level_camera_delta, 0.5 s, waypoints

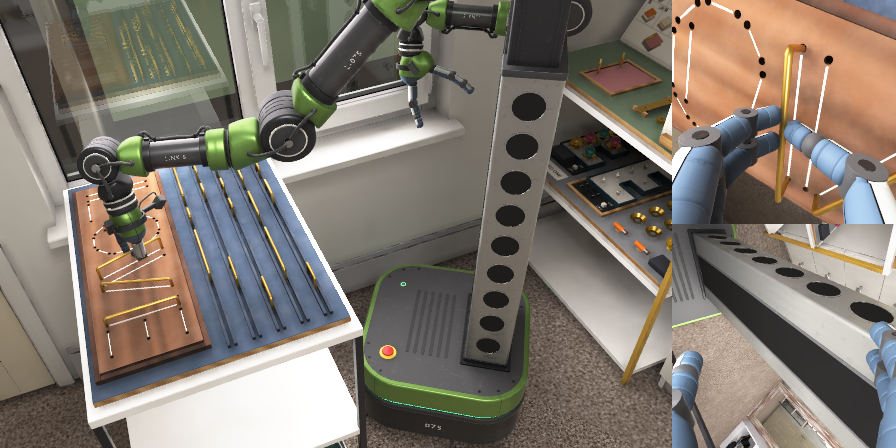R 221 844 1371, 56 71 -42, 79 -62 1, 126, tips 0 -75 146, 12 74 147, -12 74 147. L -470 904 960, -21 94 27, 57 35 -74, 1, tips 0 8 145, 12 -10 146, -12 -9 146. Base. Camera 1754, -3 67 75, 100 5 0

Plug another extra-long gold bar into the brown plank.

R500500500500500500500 L501498499500500500499t500501500i500499500m500499500
